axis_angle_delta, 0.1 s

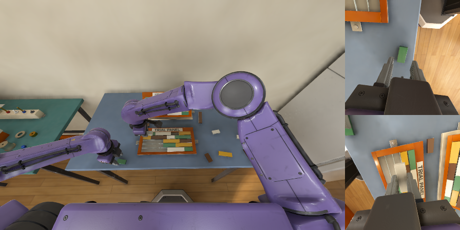R 431 145 131, 15 0 -99, 99 2 15, 22. L 316 282 64, 0 0 -100, -99 13 0, 40. Base. Head 0 52. Camera 125 0 665, 62 0 -78, 0 -100 0

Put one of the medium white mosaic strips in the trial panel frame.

right position: 0.0 0.0 -4.6; rotation: 0.24 -0.79 0.56 0.1; gripper: 1.3
left position: 0.1 0.0 0.0
base: 0.0 0.0 0.0
